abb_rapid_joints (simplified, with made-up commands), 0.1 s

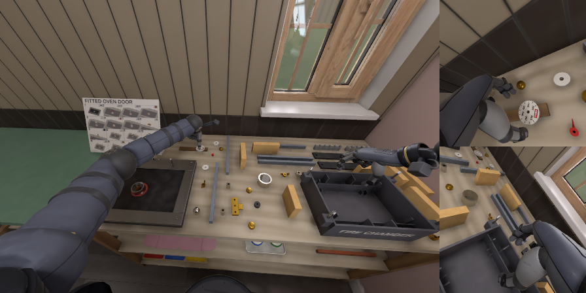R joints 53 81 -49 101 97 -61 -20, 508 -401 185, 0 0 -100, 82 57 0, 63, tips 15 8 124, 23 86 126, 6 86 125, -10 40 66, -21 39 60. L joints 70 23 -73 56 38 -67 62, 740 224 59, 0 0 -100, -91 -40 0, 66, tips 15 -6 125, 24 -87 126, 6 -87 125, -10 -40 66, -22 -39 59. Torso joints 661. Base. Head 8 42. Camera 133 11 599, 73 11 -67, 14 -99 0
T_ROB_R: MoveAbsJ [53.3,80.9,-48.8,101.0,97.2,-60.8,-19.6], v10, fine, tool0;
T_ROB_R: g_MoveTo 63.0;
T_ROB_R: Set_thumb [14.8,7.7,124.3];
T_ROB_R: Set_index [23.4,85.7,125.5];
T_ROB_R: Set_middle [6.2,85.7,125.3];
T_ROB_R: Set_ring [-10.2,40.1,65.8];
T_ROB_R: Set_little [-21.4,39.4,59.6];
T_ROB_L: MoveAbsJ [69.9,23.4,-73.2,56.5,38.0,-66.8,62.5], v10, fine, tool0;
T_ROB_L: g_MoveTo 66.0;
T_ROB_L: Set_thumb [15.1,-6.0,124.8];
T_ROB_L: Set_index [23.5,-86.9,125.7];
T_ROB_L: Set_middle [6.1,-87.1,125.5];
T_ROB_L: Set_ring [-10.0,-39.7,66.2];
T_ROB_L: Set_little [-21.5,-39.3,59.2];
Set_torso [660.5];
Set_base [0.0,0.0,0.0];
Set_head [8.2,42.1];

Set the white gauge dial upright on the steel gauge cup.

T_ROB_R: MoveAbsJ [53.3,80.9,-48.8,101.1,97.2,-60.8,-19.6], v10, fine, tool0;
T_ROB_R: g_MoveTo 63.3;
T_ROB_R: Set_thumb [14.8,7.3,124.3];
T_ROB_R: Set_middle [6.1,85.9,125.3];
T_ROB_R: Set_ring [-10.2,40.0,65.8];
T_ROB_R: Set_little [-21.1,39.5,59.6];
T_ROB_L: MoveAbsJ [69.2,22.0,-73.4,54.4,36.7,-66.3,64.1], v150, fine, tool0;
T_ROB_L: g_MoveTo 66.1;
T_ROB_L: Set_thumb [15.2,-5.9,124.8];
T_ROB_L: Set_index [24.3,-87.2,125.6];
T_ROB_L: Set_middle [6.1,-87.3,125.5];
T_ROB_L: Set_ring [-10.0,-39.8,66.6];
T_ROB_L: Set_little [-21.3,-39.3,59.2];
